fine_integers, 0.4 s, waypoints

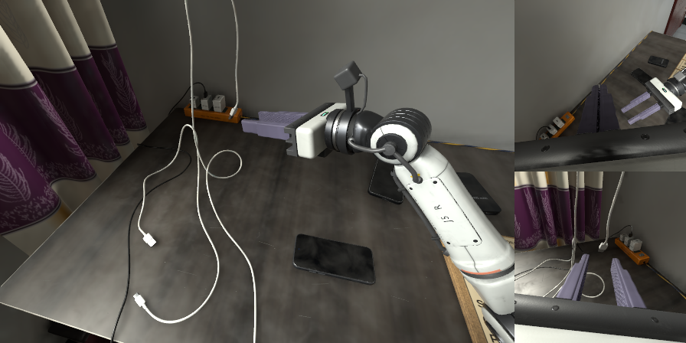R 567 44 172, 55 78 -30, 80 -59 -8, 39. L 594 136 437, 49 -66 -57, -80 -60 0, 1. Base. Head 5 44. Camera 152 7 435, 72 6 -69, 9 -100 0
56714,4405,17239,-19393,-9120,-13666,3945,59386,13630,43727,22083,-11107,11519,113,0,0,0,864,7680

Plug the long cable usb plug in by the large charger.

59153,6324,14847,-16116,-8976,-12902,3045,59422,13632,43726,22081,-11105,11520,21,10,3,-3,868,7656
